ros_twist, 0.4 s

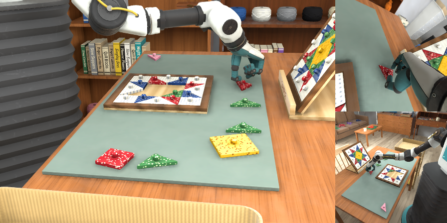R 565 -452 28, 0 0 -100, 100 9 0, 11, tips 18 28 107, 17 66 108, 6 43 74, -10 40 66, -21 39 59. Base. Camera -206 -1314 414, 46 80 -39, 86 -51 -3

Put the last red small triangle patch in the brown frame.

twist: {linear: {x: 0.001, y: 0.000, z: -0.027}, angular: {x: 0.00, y: 0.00, z: -0.02}}
gripper: {position: 0.011}
thumb: {thumb_x: 0.000, thumb_y: 0.000, thumb_z: 0.000}
index: {index_x: 0.000, index_y: 0.000, index_z: 0.000}
middle: {middle_x: 0.000, middle_y: 0.000, middle_z: 0.000}
ring: {ring_x: 0.000, ring_y: 0.000, ring_z: 0.000}
little: {little_x: 0.000, little_y: 0.000, little_z: 0.000}
cmd_vel: {linear: {x: 0.000, y: 0.000}, angular: {z: 0.000}}
